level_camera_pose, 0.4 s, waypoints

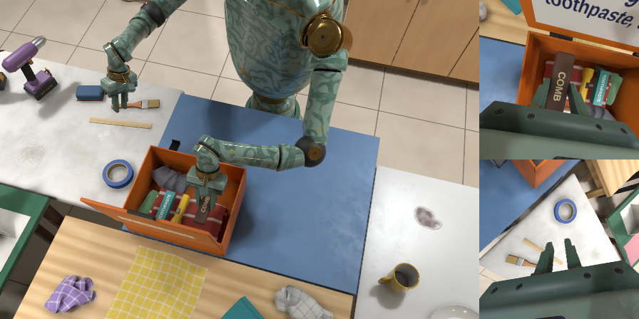R -426 1158 835, -18 94 -30, -64 -34 -69, 22. L -127 1197 497, -11 93 -36, -95 0 30, 35. Base. Camera 1368, -2 88 48, 100 2 0
R393790459482594470436466431022 L468799374489593464405500530035 B500500500

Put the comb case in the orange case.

R394790459 L461811376489593464405500530033
